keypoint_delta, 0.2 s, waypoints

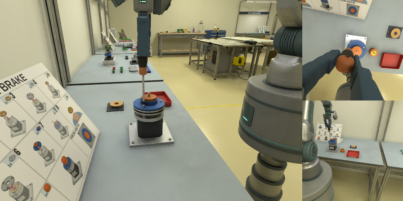R -20 75 556, -2 100 1, 2 -1 100, 31. Base. Camera 376, 0 38 92, 100 0 0

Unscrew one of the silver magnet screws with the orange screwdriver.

R502495500496499509498500490 B500500500
